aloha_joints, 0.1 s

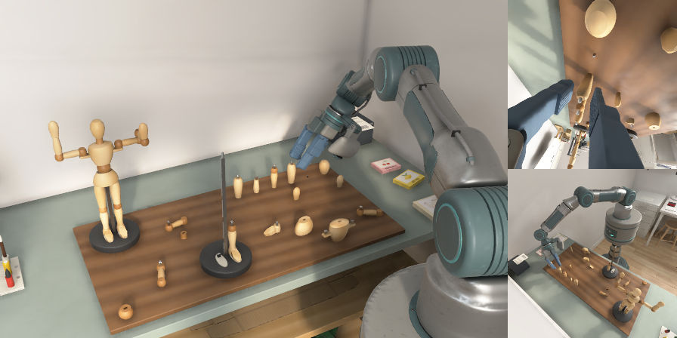R joints 8 73 50 36 68 -127, 758 29 77, -2 55 -83, -98 -17 -9, 32. Torso joints 269. Camera -488 466 844, 83 -20 -51, -23 -97 0
[0.147, 1.274, 0.868, 0.627, 1.191, -2.211, 0.35, 0.269]

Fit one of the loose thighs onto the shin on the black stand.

[0.138, 1.294, 0.861, 0.632, 1.177, -2.213, 0.35, 0.269]
